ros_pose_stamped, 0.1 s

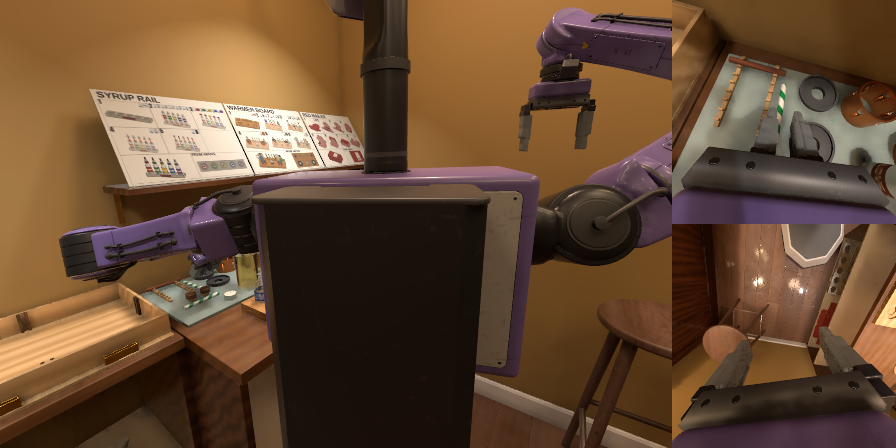R 378 -313 425, 0 0 -100, 0 100 0, 94. L 369 652 68, 20 68 -71, 96 -29 0, 21. Base. Camera -384 -52 428, 93 28 -23, 28 -96 -4
right_pose: {position: {x: 0.3781, y: -0.3130, z: 0.4247}, orientation: {x: -0.001, y: 1.000, z: 0.001, w: 0.000}}
right_gripper: {position: 0.0940}
left_pose: {position: {x: 0.3693, y: 0.6521, z: 0.0676}, orientation: {x: -0.744, y: -0.549, z: -0.306, w: 0.228}}
left_gripper: {position: 0.0207}
base: {forward: 0.0000, left: 0.0000, turn_left: 0.000}

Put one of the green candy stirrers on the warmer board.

right_pose: {position: {x: 0.3783, y: -0.3134, z: 0.4245}, orientation: {x: -0.001, y: 1.000, z: 0.001, w: 0.000}}
left_pose: {position: {x: 0.3689, y: 0.6531, z: 0.0645}, orientation: {x: -0.744, y: -0.548, z: -0.308, w: 0.228}}
